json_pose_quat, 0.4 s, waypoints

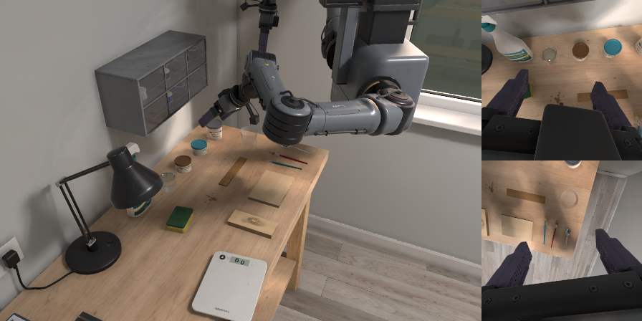R 310 -330 1318, 12 9 -99, -14 -98 -10, 94. L 512 -5 1193, 59 -33 -74, -66 -73 -20, 94. Base. Camera 526 1180 1872, -7 -81 -58, -100 9 0
{"right": {"position": [0.310, -0.330, 1.318], "rotation": [0.048, -0.995, 0.072, -0.058], "gripper": 0.094}, "left": {"position": [0.512, -0.005, 1.193], "rotation": [0.038, 0.856, -0.368, 0.361], "gripper": 0.094}, "base": [0.000, 0.000, 0.000]}

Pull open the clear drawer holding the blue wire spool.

{"right": {"rotation": [0.049, -0.995, 0.072, -0.058]}, "left": {"position": [0.561, -0.083, 1.223], "rotation": [0.103, 0.883, -0.235, 0.393]}}
